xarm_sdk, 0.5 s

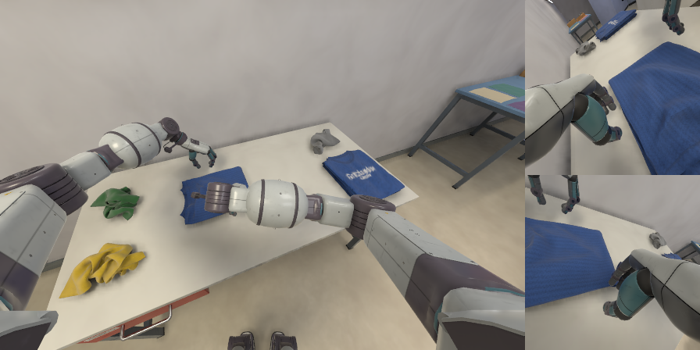R 516 108 887, -4 2 -100, 93 -36 -4, 41, tips 21 28 153, 30 89 155, 6 89 154. L 782 311 882, -1 3 -100, -28 96 3, 41, tips 21 -27 153, 30 -89 154, 6 -89 154. Base. Head 0 48. Camera 112 0 1543, 67 0 -74, 0 -100 0
right.set_servo_cartesian([516.5, 107.8, 887.1, -177.7, -0.1, 68.9])
right.set_gripper_position(292)
right.move_thumb(21.3, 27.6, 153.2)
right.move_index(30.0, 88.7, 154.8)
right.move_middle(5.7, 88.9, 154.5)
left.set_servo_cartesian([781.6, 311.1, 881.6, 178.1, -0.1, -163.8])
left.set_gripper_position(292)
left.move_thumb(21.4, -27.4, 153.1)
left.move_index(29.7, -88.8, 154.3)
left.move_middle(5.7, -88.5, 154.4)
base.move(0.0, 0.0, 0.0)
head.move(0.0, 48.1)

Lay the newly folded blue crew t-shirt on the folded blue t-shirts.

right.set_servo_cartesian([569.5, 86.8, 876.2, -177.0, 0.0, 52.5])
right.set_gripper_position(294)
right.move_thumb(21.5, 27.6, 153.2)
right.move_index(29.9, 89.0, 154.7)
right.move_middle(5.7, 89.0, 154.4)
left.set_servo_cartesian([788.8, 211.0, 875.1, 177.3, 0.0, -160.9])
left.move_thumb(21.6, -27.7, 153.0)
left.move_index(29.7, -88.9, 154.2)
left.move_middle(5.7, -88.6, 154.3)
base.move(0.0, -0.1, 0.0)
